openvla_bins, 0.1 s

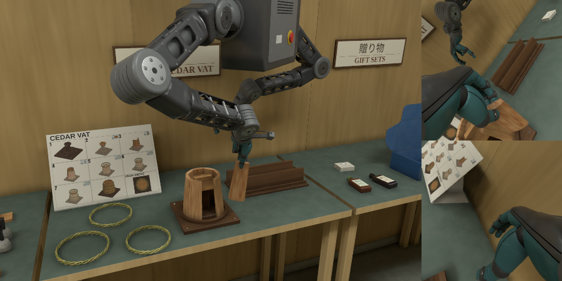R 65 -37 1492, 0 94 33, -86 -17 48, 70, tips 15 4 124, 23 89 126, 6 89 125, -10 40 66. L 104 76 1138, -9 89 44, -11 43 -90, 7, tips 15 -36 124, 24 -58 125, 7 -59 125, -10 -43 56. Base. Camera 692, -1 -94 -33

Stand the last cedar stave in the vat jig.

128 128 128 128 128 128 187 128 128 128 128 128 128 128 128 128 128 128 128 111 135 126 121 114 117 0 128 128 128 128 128 128 128 128 128 128 128 128 128 128 128
